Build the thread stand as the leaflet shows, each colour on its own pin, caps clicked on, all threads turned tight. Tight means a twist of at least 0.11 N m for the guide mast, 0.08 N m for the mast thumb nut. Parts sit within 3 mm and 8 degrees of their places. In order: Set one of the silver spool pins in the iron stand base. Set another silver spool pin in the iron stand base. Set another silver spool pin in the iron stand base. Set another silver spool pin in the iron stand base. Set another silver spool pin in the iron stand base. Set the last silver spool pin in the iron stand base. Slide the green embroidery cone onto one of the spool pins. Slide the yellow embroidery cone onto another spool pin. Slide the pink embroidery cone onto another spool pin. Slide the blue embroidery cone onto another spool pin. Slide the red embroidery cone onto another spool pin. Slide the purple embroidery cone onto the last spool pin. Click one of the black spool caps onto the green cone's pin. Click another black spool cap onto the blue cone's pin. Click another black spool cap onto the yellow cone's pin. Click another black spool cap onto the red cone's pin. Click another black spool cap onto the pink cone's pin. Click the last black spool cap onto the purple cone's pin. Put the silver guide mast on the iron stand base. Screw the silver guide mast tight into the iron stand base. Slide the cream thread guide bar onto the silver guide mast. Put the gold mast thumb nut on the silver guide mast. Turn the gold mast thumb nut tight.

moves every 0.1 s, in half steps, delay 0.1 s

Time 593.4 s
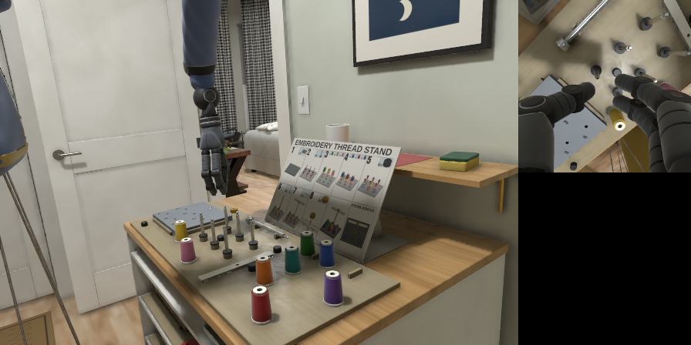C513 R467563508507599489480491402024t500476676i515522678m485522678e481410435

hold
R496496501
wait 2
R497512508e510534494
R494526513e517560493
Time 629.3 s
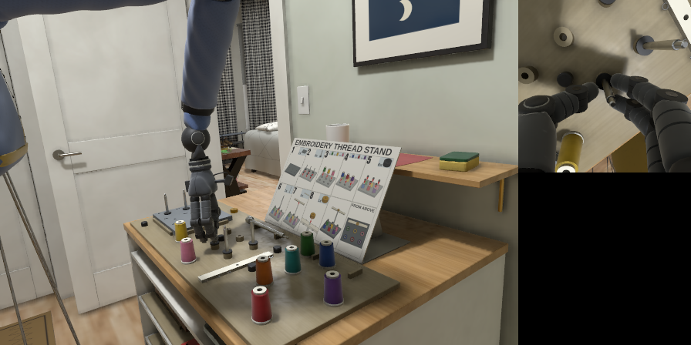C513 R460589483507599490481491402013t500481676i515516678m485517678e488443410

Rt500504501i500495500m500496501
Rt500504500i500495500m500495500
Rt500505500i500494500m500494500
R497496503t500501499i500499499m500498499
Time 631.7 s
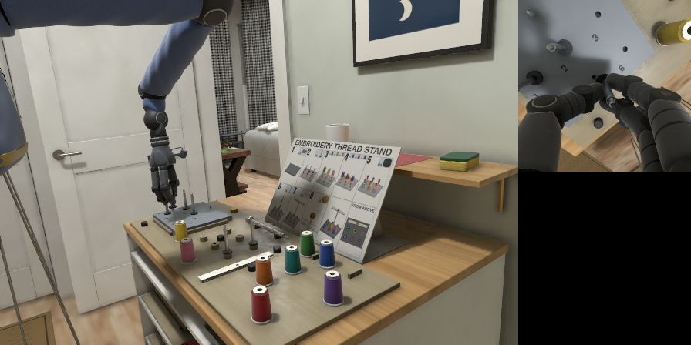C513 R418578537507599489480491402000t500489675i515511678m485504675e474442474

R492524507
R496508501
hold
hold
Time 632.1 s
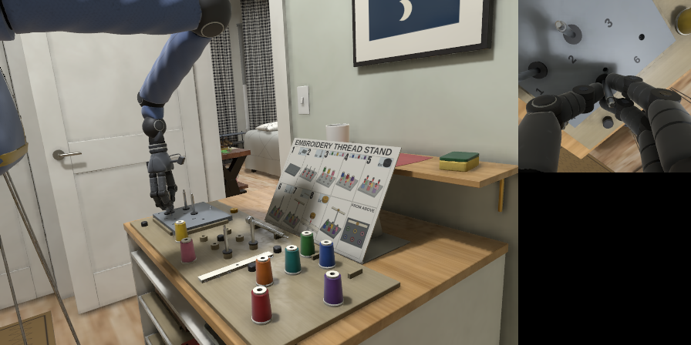C513 R416583540507599490480491402000t500489675i515511678m485504675e472447478

R498498501
R502498499
R507500497
R509500496
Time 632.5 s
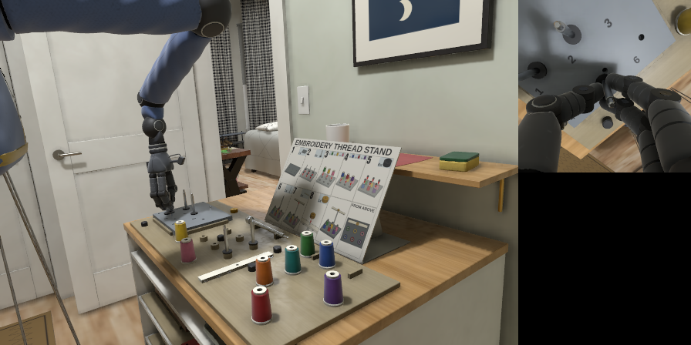C513 R416583540507599490480491402000t500489675i515511678m485504675e472447478

R509500496
R507500497
R507500497
R504504499
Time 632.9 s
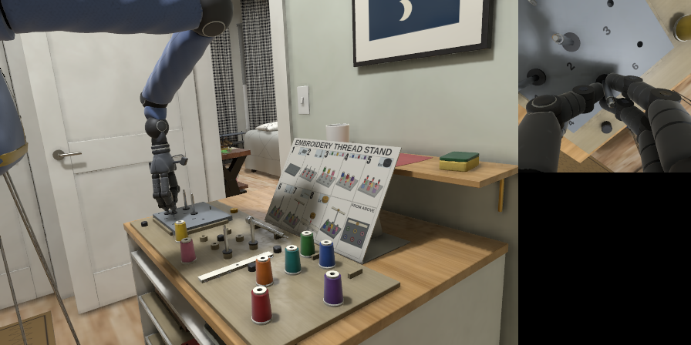C513 R419584539507599490480491402000t500489675i515511678m485504675e473447476

R499506498
R497510499
R498510501
R498510501
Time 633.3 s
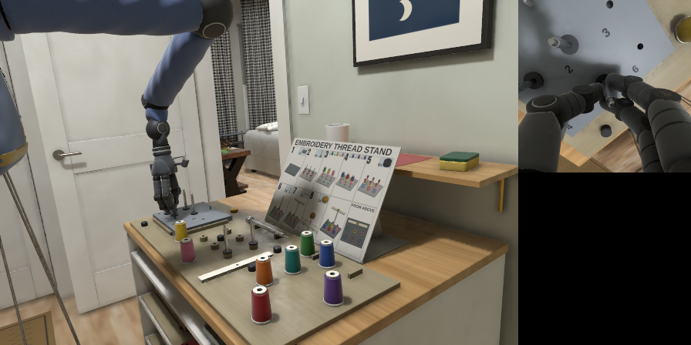C513 R419586538507599490480491402000t500489675i515511678m485504675e473448475

R496508501
R496508501
R499510503
R499508503
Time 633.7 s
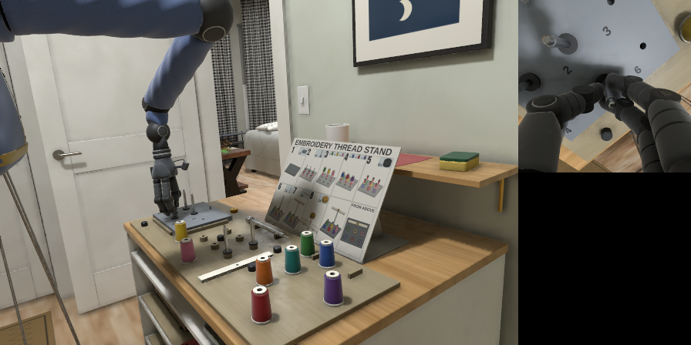C513 R419588538507599490480491402000t500489675i515511678m485504675e473450476

R498504501
R498498501t500506498i500488495
hold
hold
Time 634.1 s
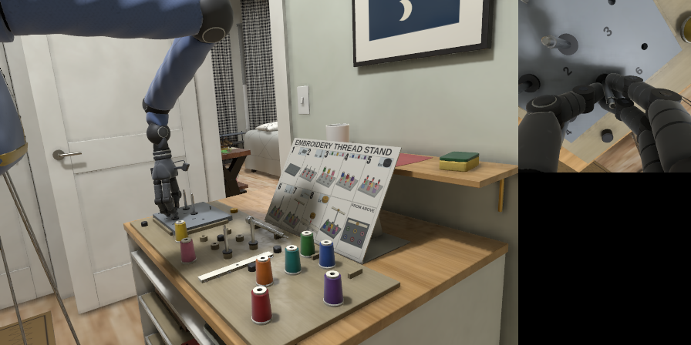C513 R419588539507599490480491402000t500489676i515511678m485504675e473450476

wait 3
Rt500504499i500493497
Rt500501500i500499500m500499500
Rt500499500i500501500m500501500
Rt500497500i500502500m500503500
Rt500496500i500503500m500505500
Rt500493500i500506500m500509501
Rt500489500i500510500m500514502
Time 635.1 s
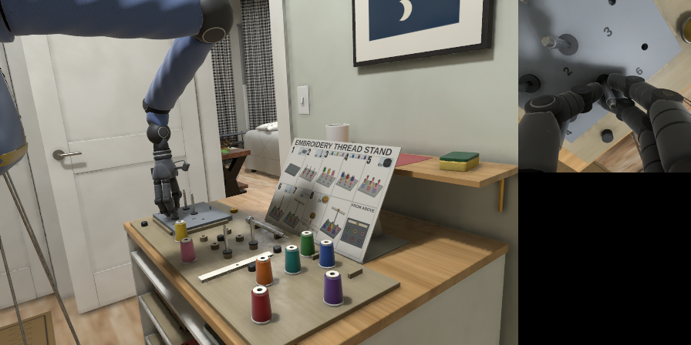C513 R419589539507599490480491402001t500486676i515513678m485506675e473450476

Rt500492500i500508500m500513502
hold
Rm500505501
R496488501
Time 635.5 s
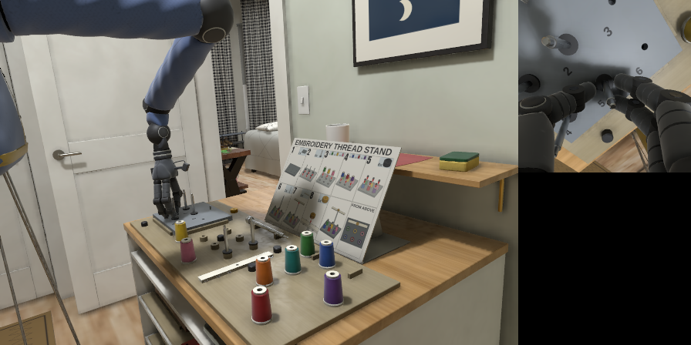C513 R419589539507599490480491402021t500477676i515522678m485520677e473450476

R496466501t500499501
R498438501
R499412498
R505398491
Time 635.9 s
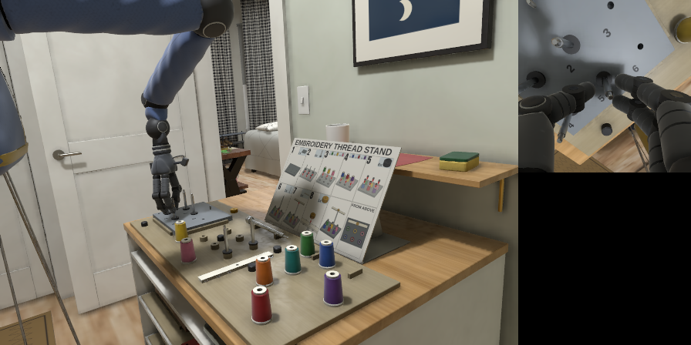C513 R419582539507599490480492402024t500476677i515522678m485522678e473446475

R519398482
R538418466e514416447
R560454446e514414437
R579484432e519440422
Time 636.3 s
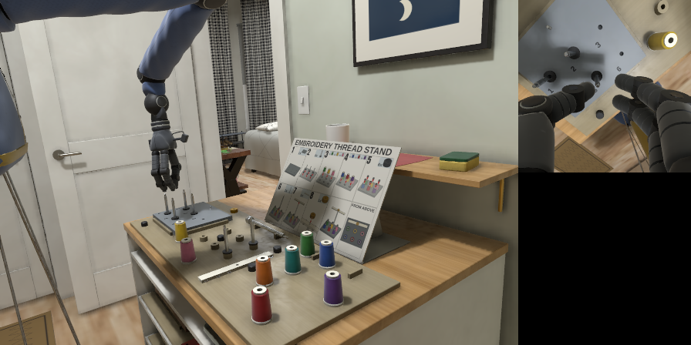C513 R423563535507599490480492402024t500476677i515522678m485522678e476430467

R585496426498500501500
R584498424
R582496425
R583498427
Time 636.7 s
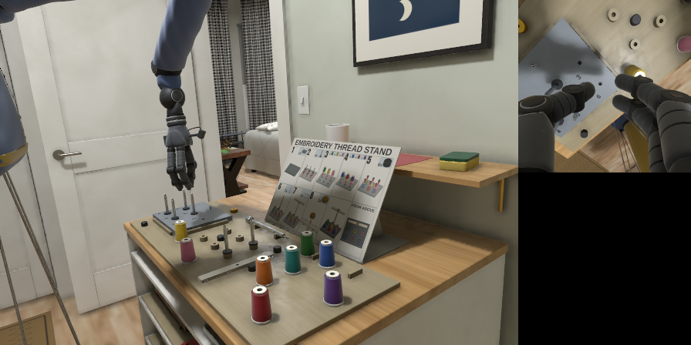C513 R441561520507599490480491402024t500476677i515522678m485522678e481421448

R583498427e516490399
R583498427e515504395
R581496427e513512392
R581500427
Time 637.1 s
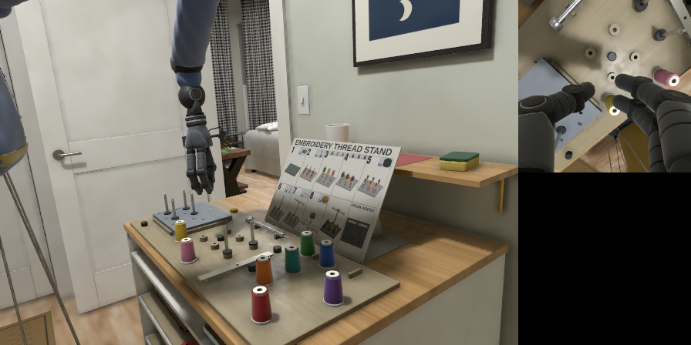C513 R459561504507599490480491402024t500476677i515522678m485522678e485420426

R583504427
R582510429
R578520431
R565530442500498500500e498516441
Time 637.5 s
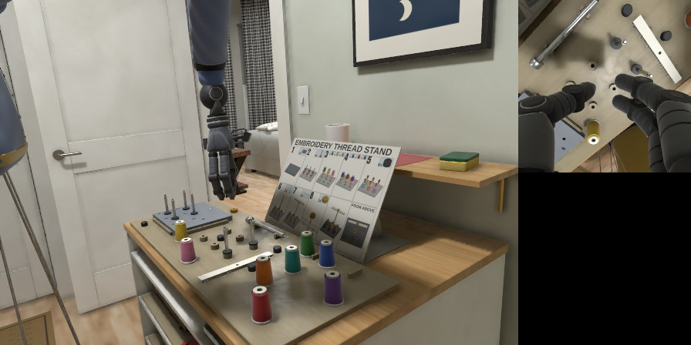C513 R477562488507599489480491402024t500476677i515522678m485522678e486423406

R541538462e500520468
R521534481499500498500e503524490
R505520496
R498504501
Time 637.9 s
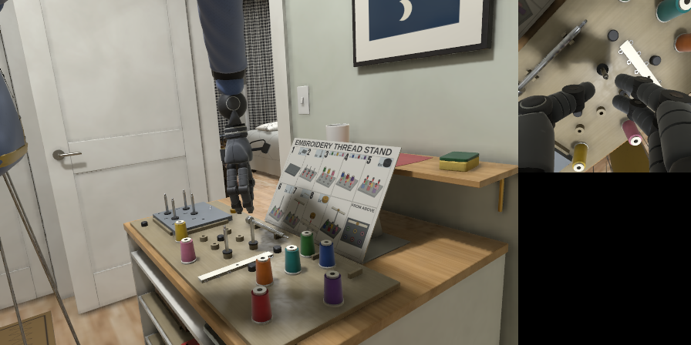C513 R487570479507599489481491402024t500476677i515522678m485522678e486426398

hold
hold
hold
R497512499
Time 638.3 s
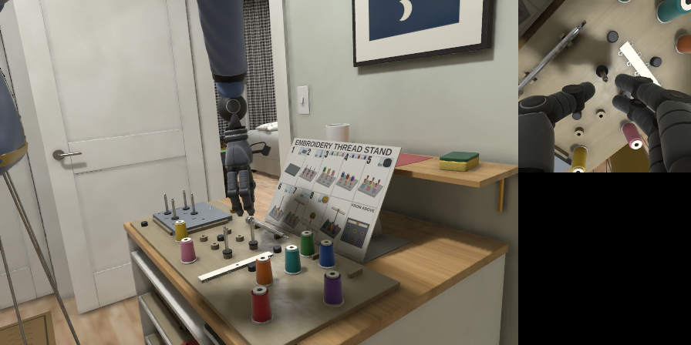C513 R487571479507599489481491402024t500476677i515522678m485522678e486427398

R497530499
R497546499e506562489
R498554501e506574489
R497558499e505564496
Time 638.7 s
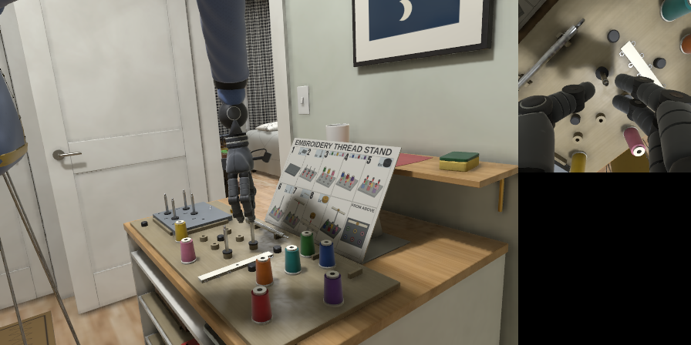C513 R487576479507599489481491402024t500476677i515522678m485522678e487432398

R498550501
R496538501
R496524501
R496512500
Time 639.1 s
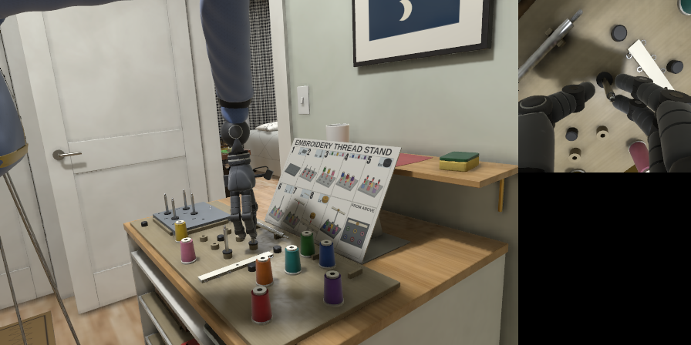C513 R488588479507599489481491402024t500476677i515522678m485522678e487442399

hold
hold
hold
Rt500506500i500494500m500496501
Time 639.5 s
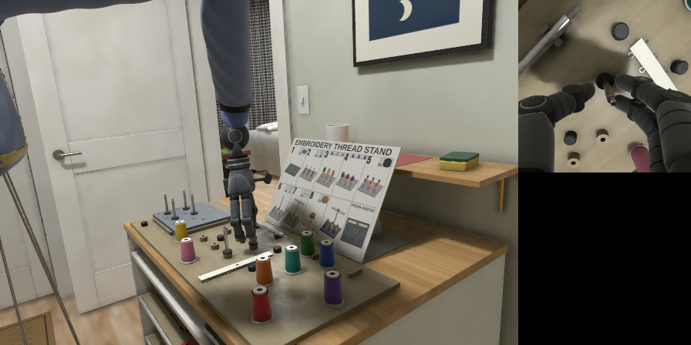C513 R487589479507599489481491402024t500476677i515522678m485522678e487444399

hold
Rt500506500m500495500
R500498500t500506500i500494500m500494500
Rt500506500i500494500m500494500
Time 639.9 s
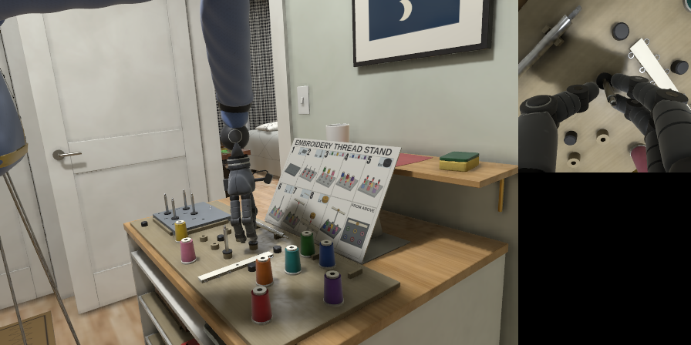C513 R487589479507599489481491402013t500482677i515517678m485518679e487444399

R498496501t500506500i500494500m500494500
R496496501t500506500i500494500m500494500
Rt500506499i500497499m500494499
Rt500503498i500497498m500498498
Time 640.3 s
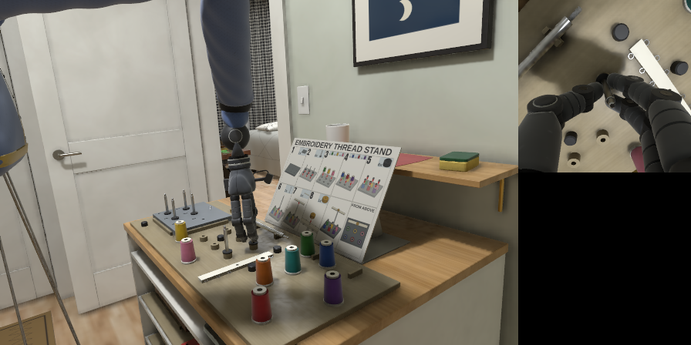C513 R488589479507599489481491402001t500488677i515512679m485511679e487444399

Rt500506497i500494497m500496498
Rt500509495i500490496m500495497
Ri500490496m500495498
R498492501t500509496i500489496m500496498
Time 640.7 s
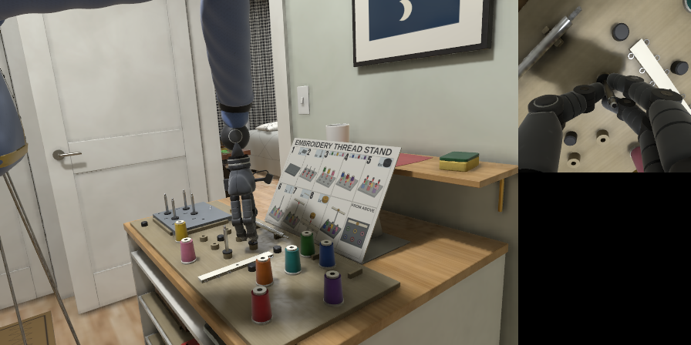C513 R487589479507599489481491402000t500490676i515512678m485506676e487444399

R498484501
R498472501
R496464501
R491456510
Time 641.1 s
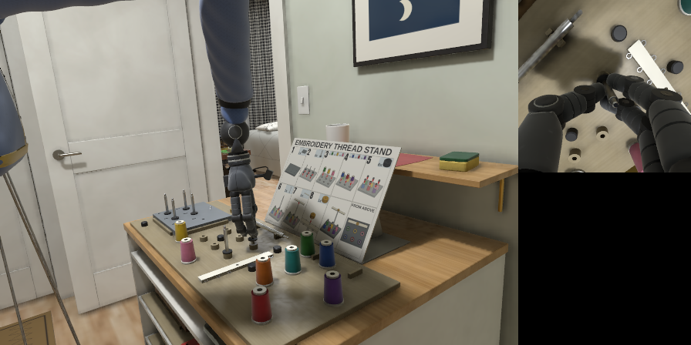C513 R488586479507599489481491402000t500490676i515512678m485505675e487442398

R477454524
R460458546e502482538
R443472563e505488561
R432486578e504500582
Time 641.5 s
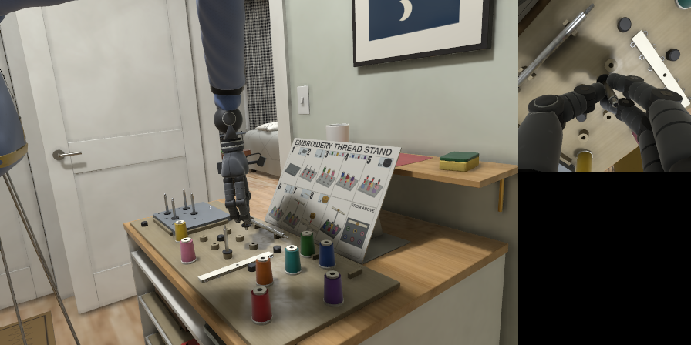C513 R482578485507599490481491402000t500490676i515512678m485505675e487438401

R429494582e502508587
R429498582e500516586
R430496579e497512585
R428496580e493512591
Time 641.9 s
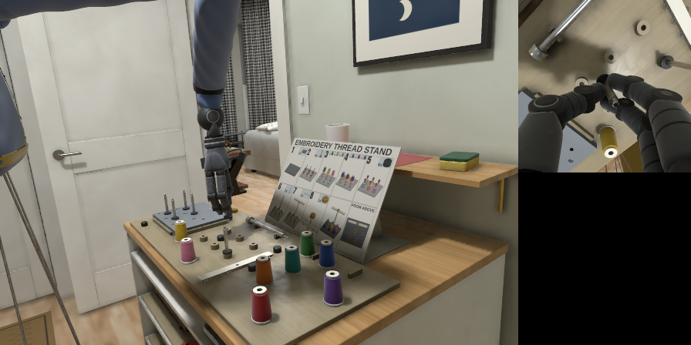C513 R468577502507599489481491402000t500490676i515512678m485505675e488438419

R429498582e490512590
R429500582e487516591
R429498582e484512590
R430500579
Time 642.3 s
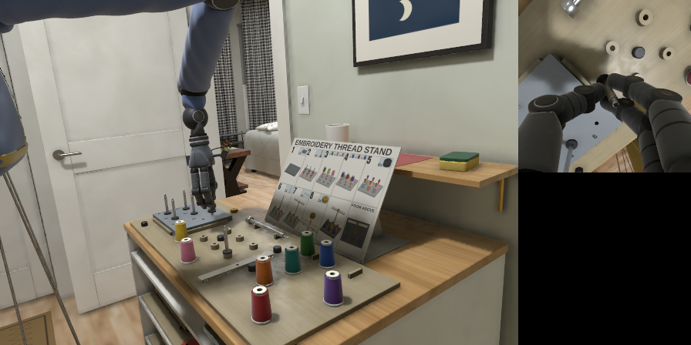C513 R454577519507599489481491402000t500490676i515512678m485505675e485440439

R433508576
R446518560
R465528537
R485526517502500499500
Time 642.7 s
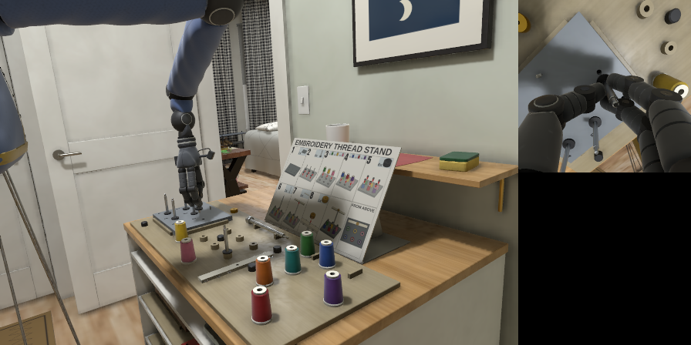C513 R441580533507599489481490402000t500490676i515512678m485505675e481444457

R495514504
hold
hold
Rt500507497i500488495
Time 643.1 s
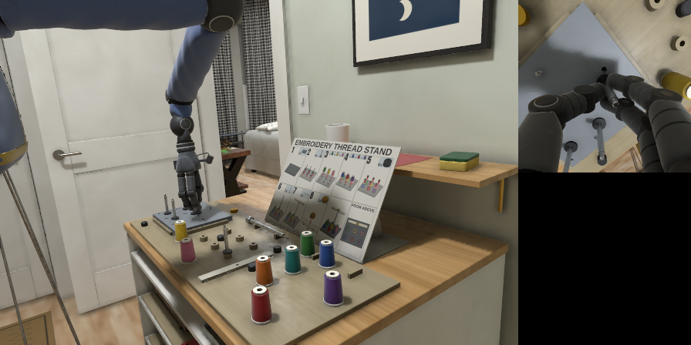C513 R441583534507599490481491402000t500490676i515512678m485505675e480447460

R499498503
R504498500497500499500
R508500499
R508500499497500499500
R508500499497500497500
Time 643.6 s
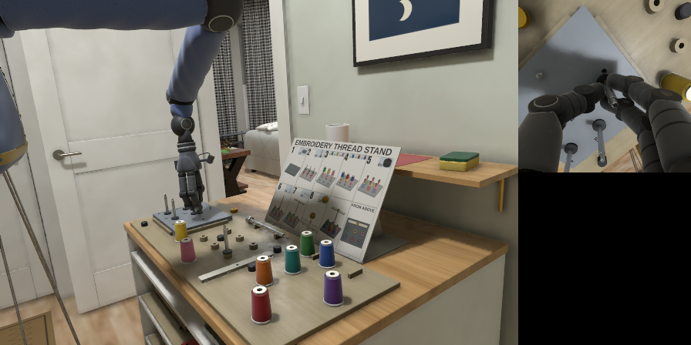C513 R442583534508599489481490402000t500490676i515512678m485505675e480447460

R509498501
R507500502
R504506499
R499510498
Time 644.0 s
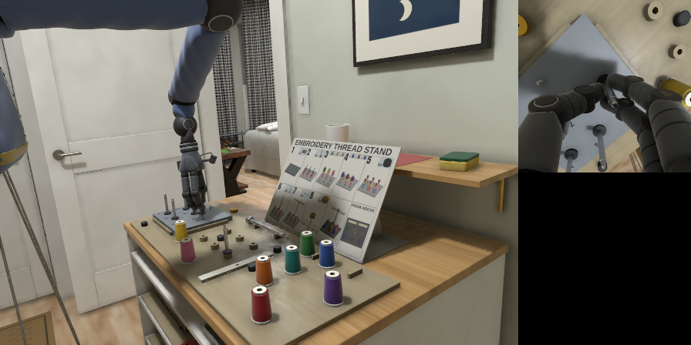C513 R444583534509599487480489403000t500490676i515512678m485505675e480447461

R497510499
R496508501499500498500
R496508501
R496508501
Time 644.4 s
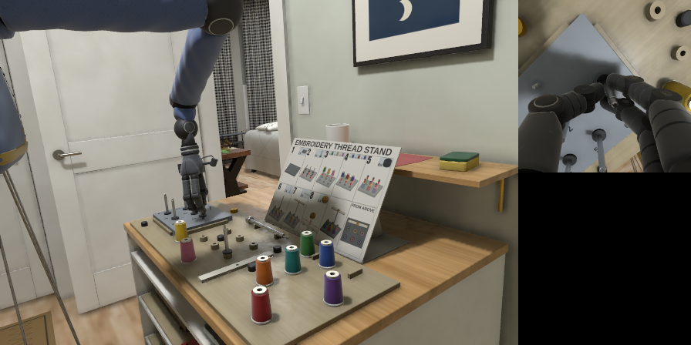C513 R444586533509599487480489403000t500490676i515512678m485505675e479449461

R498510501
R498510501
R498506501
R498498501
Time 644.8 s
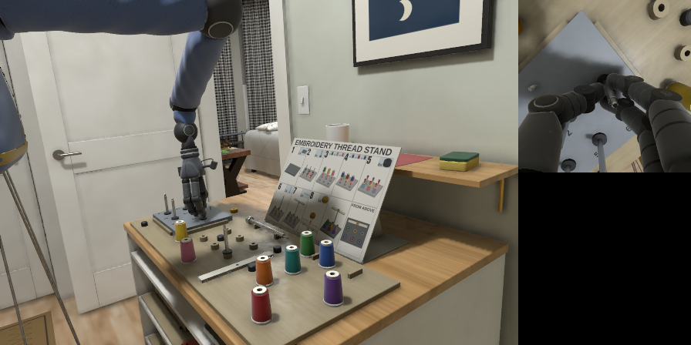C513 R444588533509599487480489403000t500490676i515512678m485505675e479450462

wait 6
Rt500503499i500494498m500499500
Rt500499500i500501500m500501500
Rt500498500i500502500m500502500
Rt500497500i500503500m500503500
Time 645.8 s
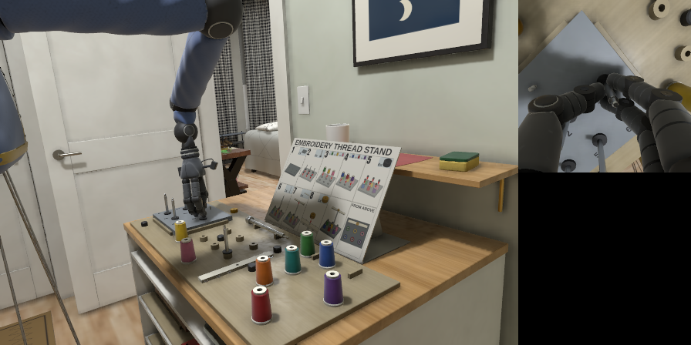C513 R444588533509599487480489403000t500490676i515512678m485505676e479450462

Rt500496500i500503500m500505500
Rt500490500i500508500m500510501
Rt500489500i500509500m500513502
Ri500506499m500512502
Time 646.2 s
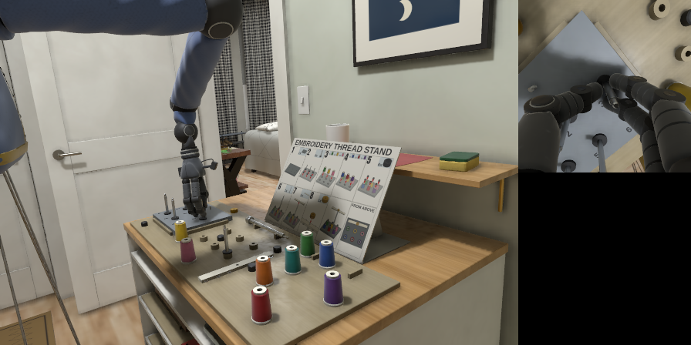C513 R444589533509599487480489403006t500485676i515516678m485510676e479450462

Ri500503500
Rm500504501
R496482501
R497458503e502464499
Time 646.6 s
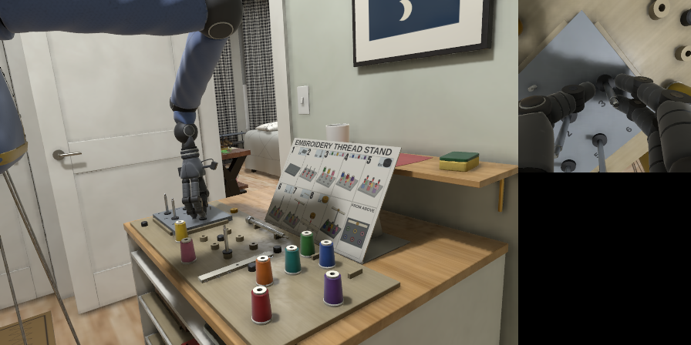C513 R444589533509599487480489403023t500476676i515523678m485521677e479450462

R498430501e496420506
R499410496m500501500e496404500
R504404483e505420470
R514414460499500503500e516438438
